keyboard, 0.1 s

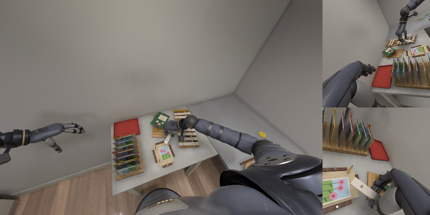R 57 663 360, 0 100 1, -91 0 42, 18, tips 15 30 125, 24 63 125, 6 62 126, -10 41 59, -22 41 54. L -434 490 234, 23 97 8, -64 21 -74, 96, tips 15 12 123, 21 -106 124, 4 -106 125, -13 -107 122, -28 -104 102. Base. Camera 771, 0 74 68, 100 0 0

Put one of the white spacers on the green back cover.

R> a7 s9 q4 x15
